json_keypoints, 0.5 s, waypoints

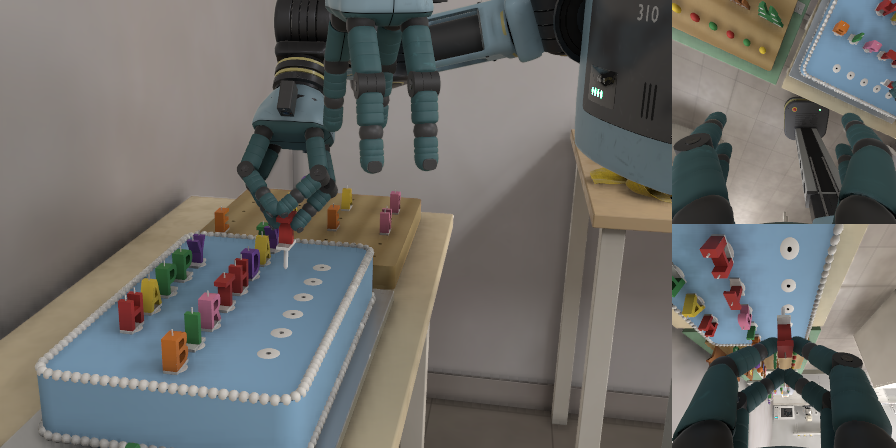R 489 -5 1054, 23 54 -81, -92 40 1, 8, tips 18 -11 130, 19 13 131, -19 5 127, -19 -5 127. L 452 225 1185, 0 0 -100, 0 -100 0, 112, tips 19 66 131, 19 -66 131, -19 -66 131, -19 66 131. Base. Camera 603 815 1314, -19 -93 -31, -98 20 1
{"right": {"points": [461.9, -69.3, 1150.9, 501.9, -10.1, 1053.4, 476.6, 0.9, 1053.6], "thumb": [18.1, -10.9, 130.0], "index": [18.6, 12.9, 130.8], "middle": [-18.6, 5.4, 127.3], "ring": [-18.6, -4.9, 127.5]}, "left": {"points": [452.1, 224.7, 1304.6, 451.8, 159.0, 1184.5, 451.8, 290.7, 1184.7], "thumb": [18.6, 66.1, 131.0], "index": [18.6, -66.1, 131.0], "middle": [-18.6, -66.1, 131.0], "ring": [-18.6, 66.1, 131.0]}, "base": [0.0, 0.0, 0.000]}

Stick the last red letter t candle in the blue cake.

{"right": {"points": [490.8, 23.3, 1126.1, 528.2, 84.2, 1029.2, 509.9, 92.2, 1029.2], "thumb": [18.2, 7.1, 121.3], "index": [18.6, -17.1, 112.8], "middle": [-18.6, -14.6, 115.2], "ring": [-18.6, 15.1, 115.5]}, "left": {"points": [452.0, 225.8, 1304.4, 451.8, 159.9, 1184.4, 451.8, 291.6, 1184.4]}, "base": [-0.1, -0.1, 0.000]}
